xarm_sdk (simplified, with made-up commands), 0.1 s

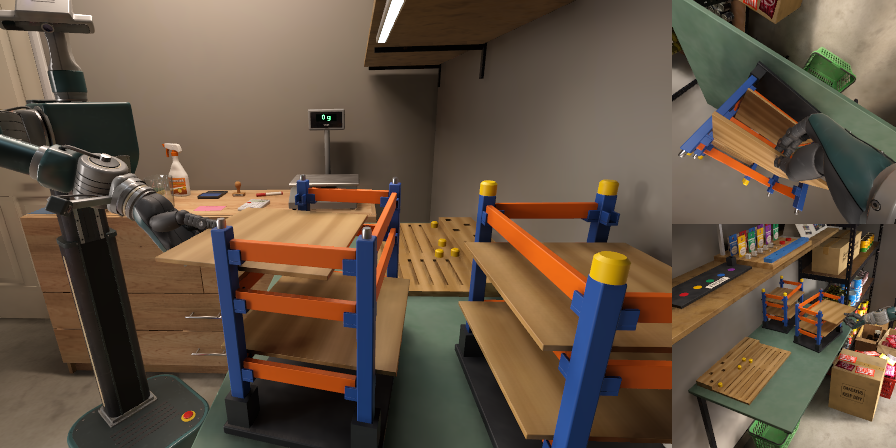R 731 -61 221, 90 41 18, 17 8 -98, 0, tips 15 39 124, 23 53 125, 6 54 125, -10 43 56, -22 42 51. Base. Camera 1205 -354 400, -60 74 -31, 78 63 -2
arm.set_servo_cartesian([730.8, -60.8, 220.5, -79.4, 0.4, -65.5])
arm.set_gripper_position(0)
arm.move_thumb(14.9, 39.2, 124.3)
arm.move_index(23.5, 53.3, 124.8)
arm.move_middle(6.1, 53.9, 124.6)
arm.move_ring(-10.3, 42.7, 55.5)
arm.move_little(-21.9, 41.7, 50.7)
base.move(0.0, 0.0, 0.0)

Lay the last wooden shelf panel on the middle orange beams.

arm.set_servo_cartesian([745.8, -54.0, 220.7, -78.9, 0.3, -65.6])
arm.set_gripper_position(3)
arm.move_thumb(22.4, 89.0, 89.1)
arm.move_index(16.4, 26.2, 108.2)
arm.move_middle(4.0, 28.9, 108.5)
arm.move_ring(-10.6, 42.2, 56.0)
arm.move_little(-21.2, 40.9, 51.6)
base.move(0.2, -0.1, 0.0)
